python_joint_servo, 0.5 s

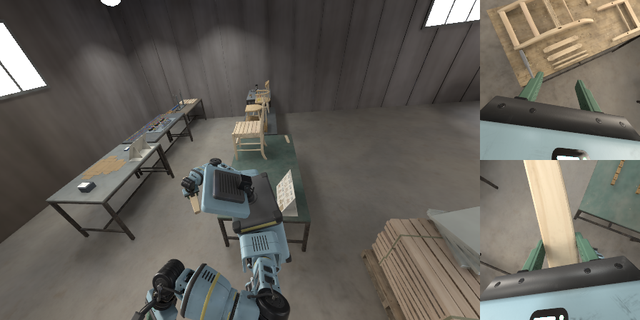R joints 102 55 -80 115 78 -115 -55, 424 -335 1142, 13 -36 -92, -94 -34 0, 56. L joints 12 125 23 104 99 -88 -118, 392 491 1375, 44 38 -82, 65 -76 -1, 63. Torso joints 513. Base. Camera 49 679 2104, -2 -82 -57, -99 11 -12
right.servo_j([1.782, 0.959, -1.400, 2.003, 1.370, -2.003, -0.958])
right.gripper.move(0.056)
left.servo_j([0.204, 2.176, 0.407, 1.813, 1.735, -1.528, -2.054])
left.gripper.move(0.063)
torso.move(0.513)
base.move(0.000, 0.000, 0.000)

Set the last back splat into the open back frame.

right.servo_j([1.784, 0.960, -1.400, 2.007, 1.368, -2.007, -0.955])
right.gripper.move(0.047)
left.servo_j([0.206, 2.176, 0.407, 1.816, 1.735, -1.530, -2.052])
base.move(-0.039, 0.000, -0.015)
